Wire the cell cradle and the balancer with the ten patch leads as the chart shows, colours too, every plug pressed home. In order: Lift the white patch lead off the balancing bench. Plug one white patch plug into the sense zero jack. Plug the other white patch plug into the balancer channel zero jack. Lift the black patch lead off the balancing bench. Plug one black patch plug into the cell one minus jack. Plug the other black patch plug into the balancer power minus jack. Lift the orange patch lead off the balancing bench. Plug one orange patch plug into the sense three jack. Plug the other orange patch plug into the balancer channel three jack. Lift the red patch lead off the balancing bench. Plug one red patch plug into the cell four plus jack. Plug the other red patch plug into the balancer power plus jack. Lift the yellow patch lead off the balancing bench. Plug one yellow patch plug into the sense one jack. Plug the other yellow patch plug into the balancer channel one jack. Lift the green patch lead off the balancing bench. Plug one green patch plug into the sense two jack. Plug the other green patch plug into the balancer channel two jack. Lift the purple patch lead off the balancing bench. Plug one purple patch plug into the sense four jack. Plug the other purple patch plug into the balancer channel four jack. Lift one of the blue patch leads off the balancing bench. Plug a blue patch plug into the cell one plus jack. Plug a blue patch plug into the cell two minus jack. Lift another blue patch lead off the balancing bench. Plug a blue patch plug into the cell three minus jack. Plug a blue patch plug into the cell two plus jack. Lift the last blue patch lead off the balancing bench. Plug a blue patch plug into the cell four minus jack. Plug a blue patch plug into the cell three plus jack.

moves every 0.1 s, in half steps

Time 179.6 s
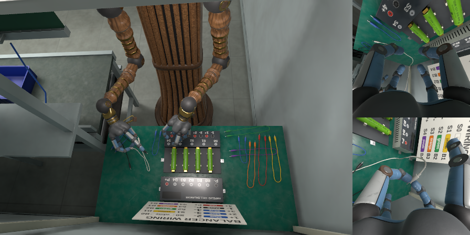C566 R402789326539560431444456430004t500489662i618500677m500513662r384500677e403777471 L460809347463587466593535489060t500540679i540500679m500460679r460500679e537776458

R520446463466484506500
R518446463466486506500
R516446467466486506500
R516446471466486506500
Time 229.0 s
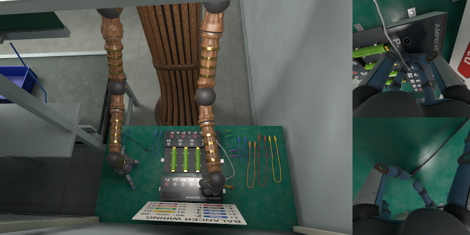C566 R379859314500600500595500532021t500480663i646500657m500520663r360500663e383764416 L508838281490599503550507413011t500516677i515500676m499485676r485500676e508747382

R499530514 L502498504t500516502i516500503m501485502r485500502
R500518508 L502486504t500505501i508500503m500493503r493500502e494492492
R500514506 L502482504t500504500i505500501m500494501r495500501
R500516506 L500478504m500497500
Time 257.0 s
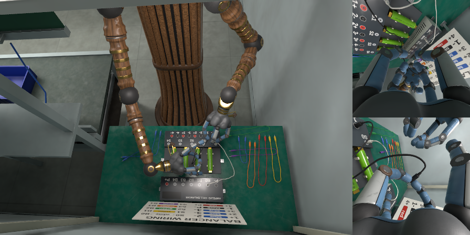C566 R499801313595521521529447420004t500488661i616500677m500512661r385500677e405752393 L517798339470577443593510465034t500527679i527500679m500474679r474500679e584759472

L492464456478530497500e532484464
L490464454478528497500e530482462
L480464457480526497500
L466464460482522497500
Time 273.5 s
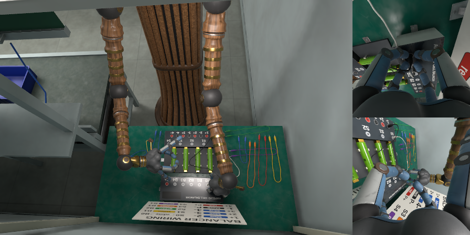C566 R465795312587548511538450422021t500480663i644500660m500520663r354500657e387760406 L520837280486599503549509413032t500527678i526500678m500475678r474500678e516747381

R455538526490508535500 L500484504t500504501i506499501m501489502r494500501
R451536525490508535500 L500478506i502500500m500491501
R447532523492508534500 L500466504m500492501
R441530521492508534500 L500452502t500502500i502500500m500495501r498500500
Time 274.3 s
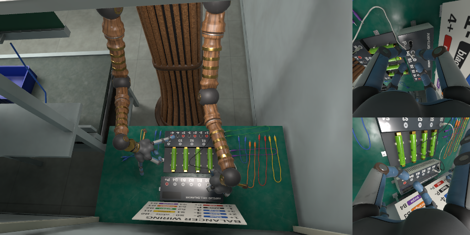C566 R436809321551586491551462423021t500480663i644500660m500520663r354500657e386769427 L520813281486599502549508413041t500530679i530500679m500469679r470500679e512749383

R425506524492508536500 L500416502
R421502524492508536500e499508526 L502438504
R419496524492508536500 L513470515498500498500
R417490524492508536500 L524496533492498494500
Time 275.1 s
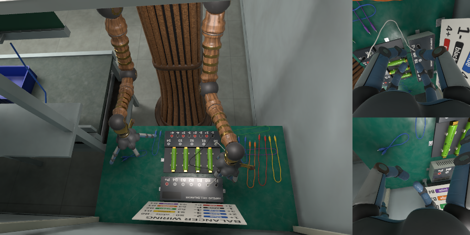C566 R401805330503597475555478420021t500480663i644500660m500520663r354500657e393775444 L532804296495598483551488415040t500530679i530500679m500470679r470500679e514763403

R474492509 L541504556484498493500
L528502539488498495500
R498502498500500502500 L515502519494498496500
hold
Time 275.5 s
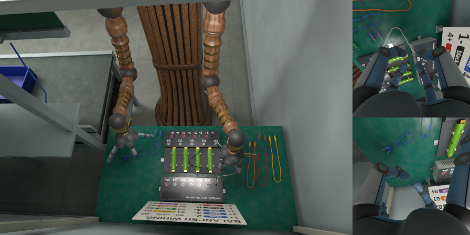C566 R398804331499597475556480419021t500480663i644500660m500520663r354500657e394775445 L537804303498597475551480417040t500530679i530500679m500470679r470500679e517769417

hold
L500498504
hold
hold
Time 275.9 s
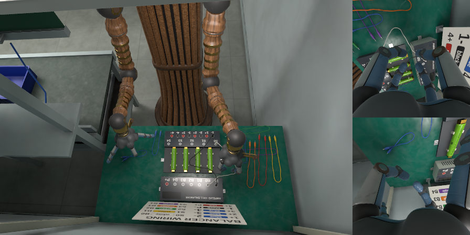C566 R398805331499597475556480419021t500480663i644500660m500520663r354500657e394775445 L537804303499597476552480417040t500530679i530500679m500470679r470500679e518769417

Lt500504501i506500502m500496501r494500502
Lt500523506i529500508m500477506r467500508
Lt500547507i573500503m500449507r422500501
Lt500561501i596500485m500433500r401500482
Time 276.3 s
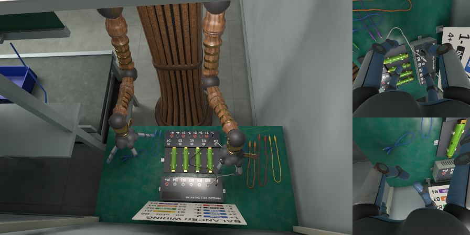C566 R398805331499597476556480419021t500480663i644500660m500520663r354500657e394775445 L537804303499597476552480417108t500564686i577500687m500437686r419500687e518769417

Lt500552495i585500471m500442494r427500478
Lt500534493r462500481
Lt500518495i520500485r484500489
Li508500494r487500490
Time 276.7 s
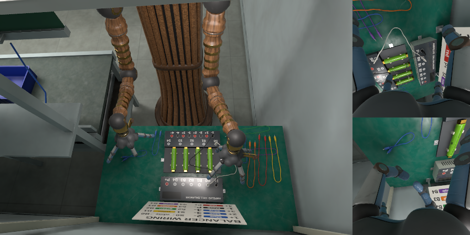C566 R398805331499597475556480419021t500480663i644500660m500520663r354500657e394775445 L537804303499597476552480417195t500610679i643500659m500391679r361500664e518769417

hold
Lt500499500
Rt500494505i501500500m500506505r503500503
Rt500473515i491500507m500529516r512500510 Lt500499500
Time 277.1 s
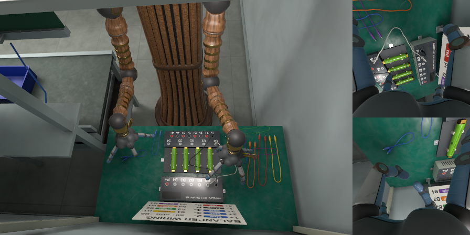C566 R398805331499597476556480419028t500476666i644500660m500523666r355500659e394775445 L537804303499597476552480417195t500610679i646500657m500390679r354500658e518769417

Rt500445520i477500515m500557520r525500517
Rt500429512i470500517m500575511r531500518
Rt500440500i475500512m500557501r525500512
Rt500464495i486500506m500537495
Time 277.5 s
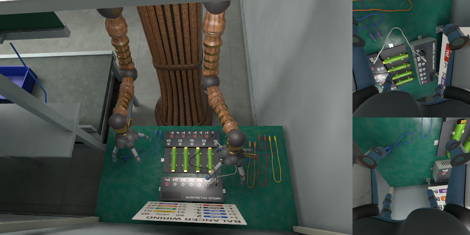C566 R398805331499597476556480419180t500399681i613500677m500598682r387500678e394775445 L537804303499597476552480417195t500610679i646500657m500390679r354500658e518769417

hold
hold
R500498502500482504500t500502499i498500500m500501499r502500500 L500498502500480504500t500498500m500501500
R500498502501464510500t500512499i493500500m500494499r507500500 L500498502501456510500t500493500m500507500e486498493
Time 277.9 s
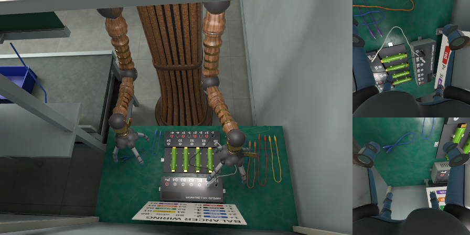C566 R398804331499597476564482425195t500392679i609500679m500608679r391500679e394775445 L537804303499597476561482423195t500609679i646500657m500391679r354500658e517769417

R500500502501446514500t500513500i488500500m500489500r512500500 L498500502501434518500t500488500m500512500
R500500504501430518500t500510500i488500500m500488500r512500500 L498498502501416522500t500489500m500511499
R498498504501426520500t500506500i489500500m500488500r512500500 L500498502501410522500t500491500m500510499
R500498502501428518500t500505500i489500500m500489500r512500500 L500498502501408522500t500494500m500511500
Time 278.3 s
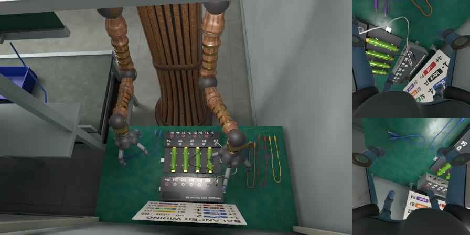C566 R398805331499597476595494468167t500406679i594500679m500593679r407500679e393775445 L537804303498597476597496477169t500595679i646500657m500406679r354500658e514769416

R500498502499440514500t500504500i488500500m500489500r512500500 L500498502501408522500t500495500m500512500e478492491
R500498502499458510500t500505500i488500500m500488500r512500500 L500498502501408522500t500495500m500512500
R502498502500480506500t500507500i488500500m500488500r512500500 L498498502501410524500t500493500m500512500
R500500502t500508500i488500500m500488500r512500500 L500498502501410524500t500492500m500512500
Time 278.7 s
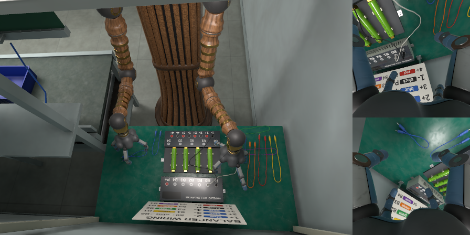C566 R399805331499597476600500495146t500413679i579500679m500579679r422500679e392775445 L537804303498597476587513547147t500587679i646500657m500421679r354500658e510768415

R500500502500500500500t500509500i488500500m500488500r512500500 L500498502501408522500t500492500m500512500e471492487
Rt500509500i488500500m500488500r512500500 L500498502501408522500t500492500m500512500
Rt500509500i488500500m500488500r512500500 L500498502501410522500t500492500m500512500
Rt500509500i488500500m500488500r512500500 L500498502501410524500t500492500m500512500
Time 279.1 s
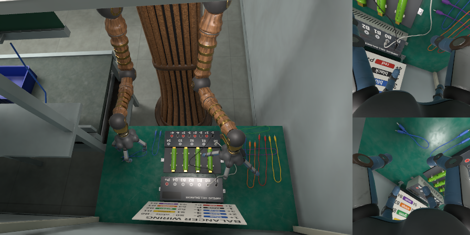C566 R398805331499597476600500495120t500425679i565500679m500565679r436500679e392775445 L537804303498597475531524592122t500577679i646500657m500435679r354500658e504767414

R500498504t500510500i488500500m500488500r512500500 L500498504501408524500t500492500m500512500e465484484
Rt500511500i488500500m500488500r512500500 L500500504503408522500t500491500m500512500
Rt500512500i488500500m500488500r512500500 L498498502503410522500t500489500m500512500
Rt500512500i488500500m500488500r512500500 L500498502501410522500t500488500m500512497e459480480
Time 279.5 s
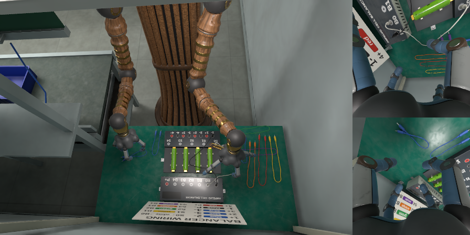C566 R398805331499597476600500495092t500439679i551500679m500550679r450500679e392775445 L537804303498597476458521588096t500565679i646500657m500449679r354500658e497764412

R500498502t500512500i488500500m500487500r512500500 L500498502501408522500t500488500m500512493
Rt500512500i487500500m500487500r512500500 L500498502501408522500t500488500m500511490
Rt500512500i487500500m500487500r512500500 L502498502501408522500t500487500m500511487e450468473
Rt500512500i488500500m500489500r511500500 L500498502501412522500t500487495m500512490
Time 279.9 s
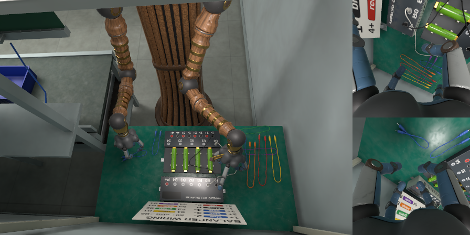C566 R398805331499597476600500495062t500454679i536500679m500535679r464500679e392775445 L537804303498597475407508537065t500549679i646500657m500465666r354500658e486758408

Rt500512500i494500500m500494500r506500500 L498498502501430518500t500487490m500511494
Rt500512500i496500500m500496500r504500500 L502498504503450512500t500489487m500510498
Rt500502500i496500499m500496499r504500499 L502498504502474506500t500489489m500505500
Rt500505497i488500495m500489495r512500495 L500498502500492500500t500490493m500505500
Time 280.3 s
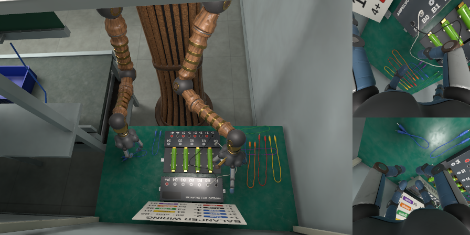C566 R398805331499597476600500495045t500465679i529500679m500529679r471500679e392775445 L537804303498597476400499505039t500533665i646500657m500475663r354500658e480754404

Rt500505500i499500500m500500499r501500500 Lt500492497m500505500
Rt500507498i494500497m500494497r506500497 Lt500495499
Rt500510496i489500494m500488494r511500494 Lt500496500
Rt500500501i504500502m500504502r496500502 Lt500496500
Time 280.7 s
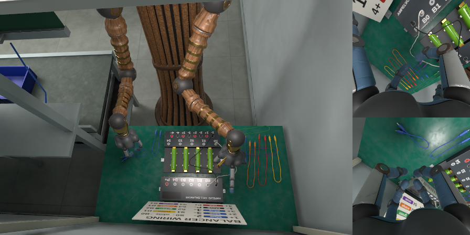C566 R398805331499597476600500495025t500474675i519500674m500519674r481500674e392775445 L537804303499597476400500506027t500526663i646500657m500479663r354500658e479754405

Ri508500504r492500504 L502500502t500494500
R502500502 L504500502t500499499m500502499
Lt500496497i496500503m500508495r503500502
Ri502500500 Lt500499499i499500500m500501499r500500499
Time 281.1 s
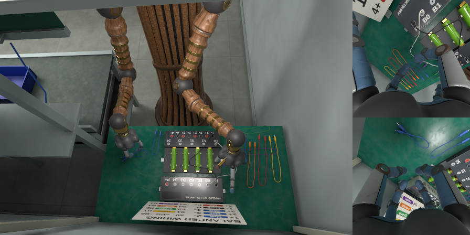C566 R399805331499597476600500495040t500470679i529500679m500529679r471500679e392775445 L537805303499597476400500506018t500521661i644500659m500483660r356500659e480754405

L500498502t500495498i497500503m500504497r502500502
Lt500494497i493500505m500506496r507500505
Lm500507495 B500503500
Lt500503503i504500497m500495504r497500497 B500512500
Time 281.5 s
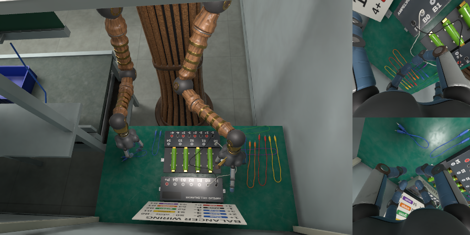C566 R399805331499597476600500495040t500470679i530500679m500529679r471500679e393775445 L538804303499597476400500506007t500515658i637500664m500489656r363500664e480754405

Li508500494r493500494 B499524501
Lt500504504r494500495 B499536501
Lr497500498 B499546501
B498554501
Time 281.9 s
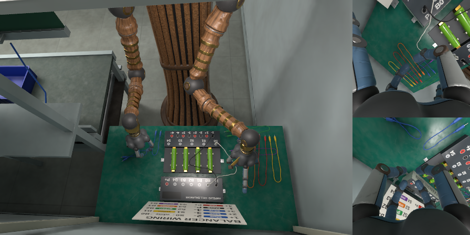C566 R417805330499597476600500495040t500470679i530500679m500529679r471500679e408775444 L556804302499597476400500505020t500520663i646500658m500481663r354500657e496754404

B498557501
R498498502 B498558501
B498556501
B498551501
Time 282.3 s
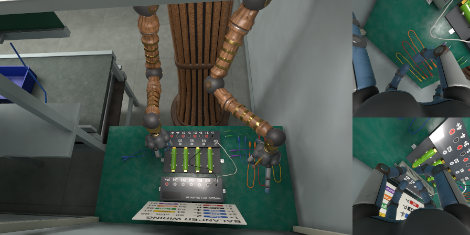C566 R444805329499597476600500495040t500470679i530500679m500529679r471500679e434775443 L583805302499597476400500505020t500520663i646500658m500481663r354500657e521754404

B499543501
B499534501
B500523501
B500511500
